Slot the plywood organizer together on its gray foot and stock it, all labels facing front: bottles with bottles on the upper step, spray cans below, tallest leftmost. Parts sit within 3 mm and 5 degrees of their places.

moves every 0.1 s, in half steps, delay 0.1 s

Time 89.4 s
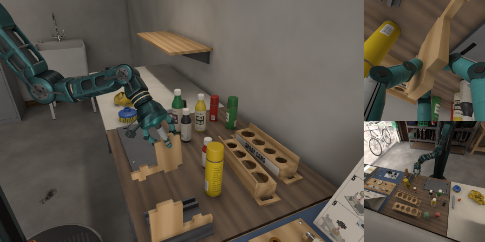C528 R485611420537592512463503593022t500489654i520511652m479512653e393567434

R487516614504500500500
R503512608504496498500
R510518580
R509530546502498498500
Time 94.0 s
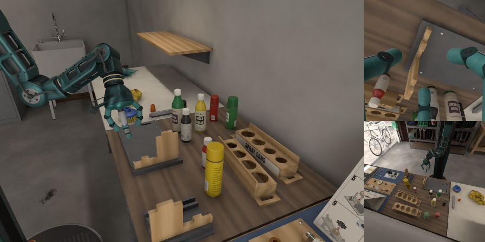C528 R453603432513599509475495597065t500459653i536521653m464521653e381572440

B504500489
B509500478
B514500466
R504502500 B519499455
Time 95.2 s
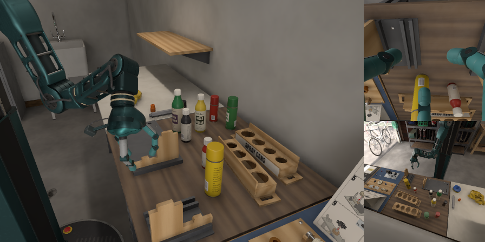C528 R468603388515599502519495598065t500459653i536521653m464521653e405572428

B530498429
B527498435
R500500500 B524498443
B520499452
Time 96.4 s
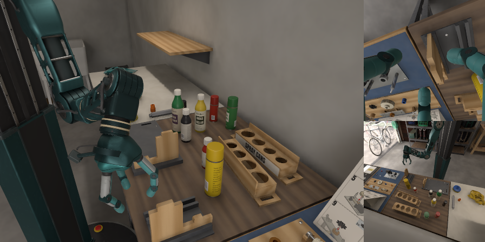C528 R472602354516599497548495587065t500459653i536521653m464521653e425572410

B556501518
B558501518
B555501516
B547500514
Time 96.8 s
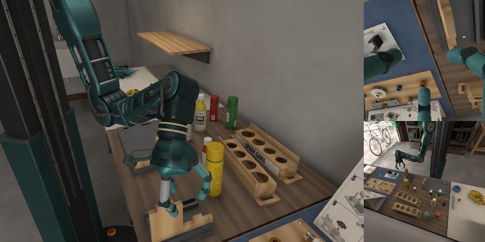C528 R502604352515599498544495590065t500459653i536521653m464521653e449572406

B536500511
B522500507
hold
hold
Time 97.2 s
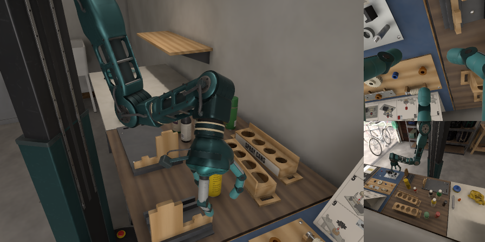C528 R518604353515599499541495591065t500459653i536521653m464521653e466572404

hold
hold
hold
hold
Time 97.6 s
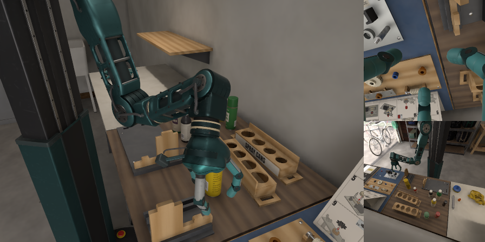C528 R516603353516599499541495591065t500459653i536521653m464521653e466572404

hold
hold
hold
R479498506499484506500
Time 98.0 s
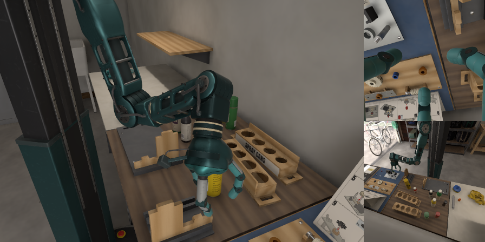C528 R517603352515599499541495591065t500459653i536521653m464521653e466572404

R461498512499464511500
R439500516498444517500
R422500520499430521500
R412494527497426525500
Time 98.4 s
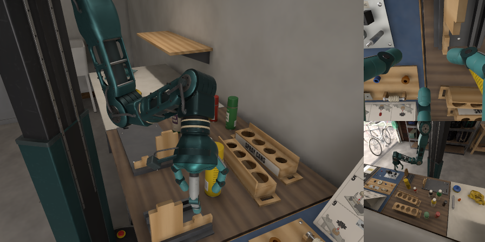C528 R504603356503600501504499600065t500459653i536521653m464521653e456575410

R415490530495428526500
R437506523494446522500
R463522511495468514500
R485520504498486507500
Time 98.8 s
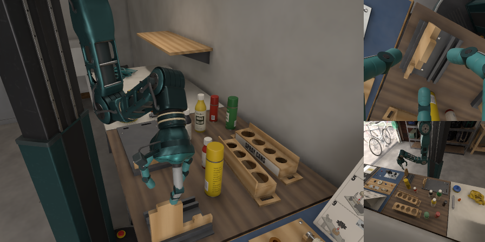C528 R490603360489599496466500594065t500459653i536521653m464521653e447576417

R497508500500496503500
hold
hold
R500522500500500500500
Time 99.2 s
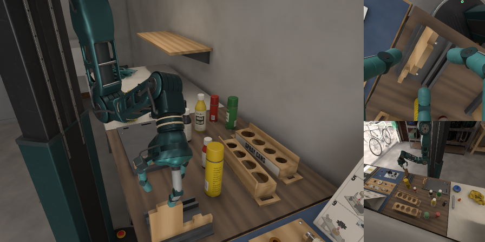C528 R489605360487599495462500592065t500459653i536521653m464521653e445576419

R503548500
R503566500
R503574500
R500564500
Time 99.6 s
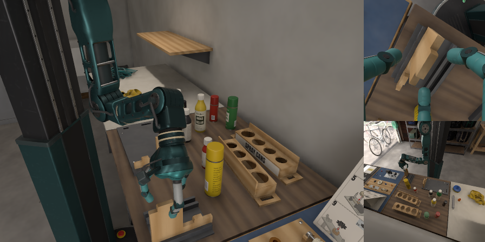C528 R489616360487599495462499592065t500459653i536520653m464521653e443576421

R498546501
R500524500
hold
hold
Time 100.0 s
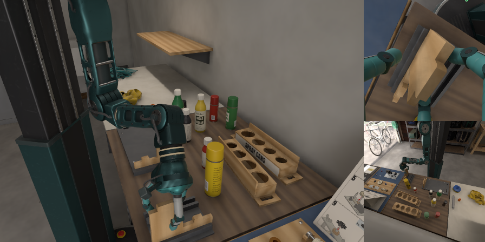C528 R489625360487599495462499592065t500459653i536521653m464521653e441576422

hold
R500500500t500510500i491495500m509495500
Rt500508503i492495501m508495501
Rt500509503i492495501m508495501
Rt500510502i491495500m509495500
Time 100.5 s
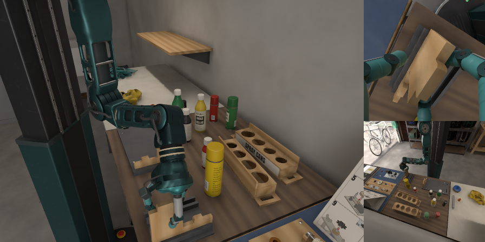C528 R489625360487599495462500592050t500467654i529517653m471517653e441576422

Rt500514499i492495499m508495499
Rt500516497
Rt500517496
Rt500516495
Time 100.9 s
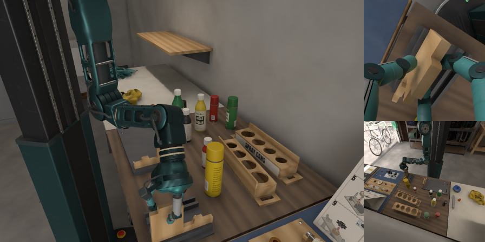C528 R489625360487599495462500592027t500483654i521512653m479512653e441576422

Rt500515495
Rt500517493m502499500
Rt500517492i498499499m503498499
Ri497498499m504498499
R500496500i496498498m506497498
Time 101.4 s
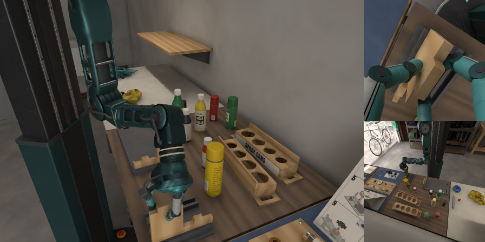C528 R489625360487599495462500592024t500489653i522512653m478513653e441576423

R500476500i495497498m507496498
R504454502i494497498m508495497
R525438509504508492500
R552430518509520483500
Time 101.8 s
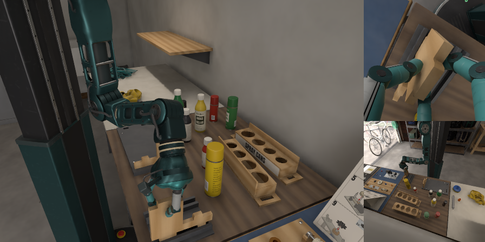C528 R490620360487599495462500592023t500489653i521512653m479512653e441576422

R579442527515532473500
R598460538520540467500
R607470546523542467500
R606476552524544469500
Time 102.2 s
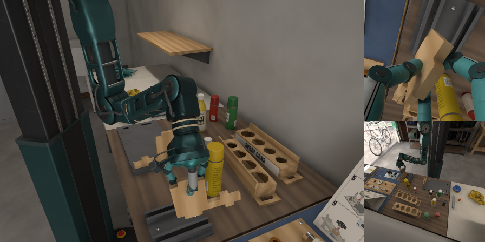C528 R506607367506600506482496598023t500489653i521512653m479512653e450576416

R602480557525546473500
R599484563526546475500
R595492571526548475500
R588498578528552478500
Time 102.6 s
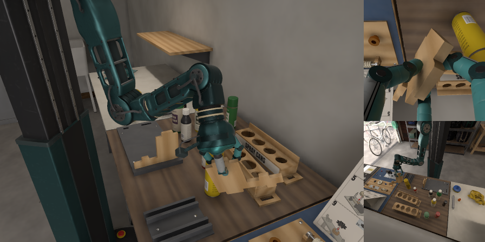C528 R529603380530594517514478597023t500489653i521512653m479512653e461574412

R576502585530554480500
R566502585531556478500
R552502581534556479500
R540498575535556480500
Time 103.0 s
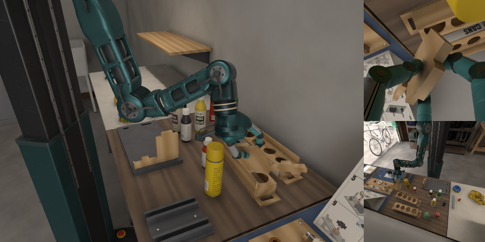C528 R547603398552583519544455577023t500489653i521512653m479512653e466573415

R525496569537558482500
R515492562538560483500
R504490555542562485500
R496490551545562490500
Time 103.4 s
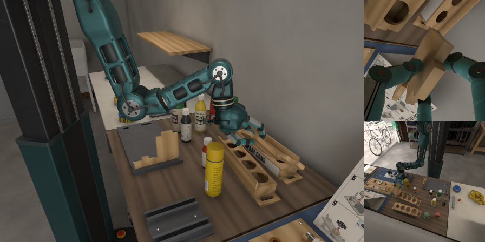C528 R554602413570571512563432537023t500489653i521512653m479512653e464574418

R484492548545562496500
R475492542546560500500
R465494540546558505500
R463494537545552509500
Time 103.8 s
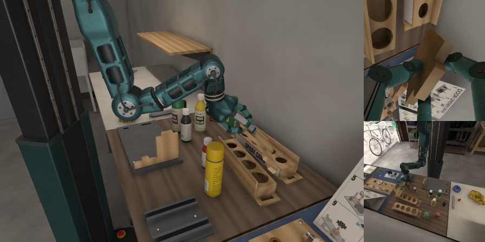C528 R551600424575566500565426482023t500489653i521512653m479512653e459575420

R465496530535540509500
R473498521525528509500
R484500512514514505500
R495500504504504502500
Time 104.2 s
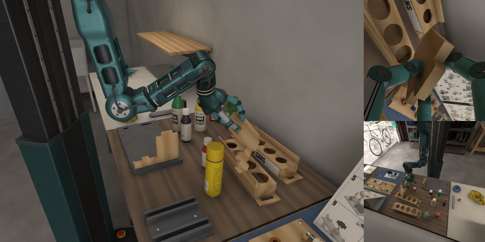C528 R544599431570571494557440445023t500489653i521512653m479512653e454576421

hold
hold
B500500501
B501500508
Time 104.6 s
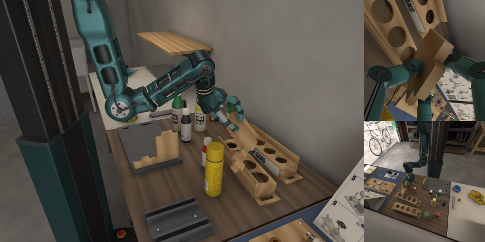C528 R543600431569572495557441442023t500489653i521512653m479512653e454576421

B504500522
B506500539
B508500553
R502500503 B510501562
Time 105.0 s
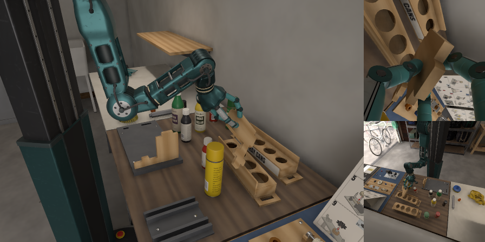C528 R544599438569572499560441446023t500489653i521512653m479512653e455576422

B512501568
B512501571
B511501570
B510501565
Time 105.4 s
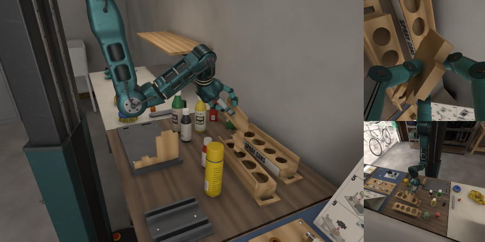C528 R543599461568572512570441459023t500489653i521512653m479512653e460576428

B509501556
B507500544
B505500529
B503500513
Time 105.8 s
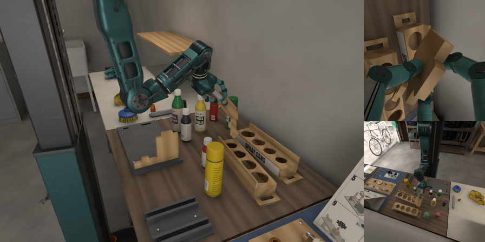C528 R539600481565572524576441472023t500489653i521512653m479512653e462576434

R499500496
hold
R500498498
hold
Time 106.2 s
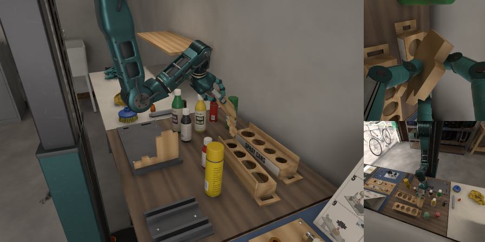C528 R538600484564572526577441474023t500489653i521512653m479512653e463576435

hold
hold
R495484515507508503500
R489466535511516506500
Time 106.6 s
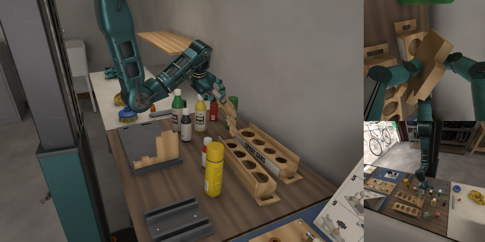C528 R538599484564572526577441474023t500489653i521512653m479512653e463576435

R483448555518524507500
R479434568524528509500
R477424576526530509500
R474418581528528509500
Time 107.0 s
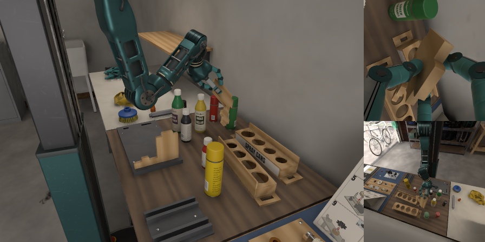C528 R534587496564573524572452450023t500489653i521512653m479512653e468574442

R472418583529526510500
R468420582529524510500
R460426584531522512500
R450438584530520516500
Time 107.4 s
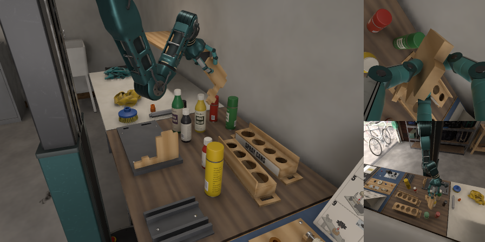C528 R529571512564572526564468431023t500489653i521512653m479512653e473571451

R432468579527520523500
R416500570522520528500
R411532553512516530500
R409556535504512532500
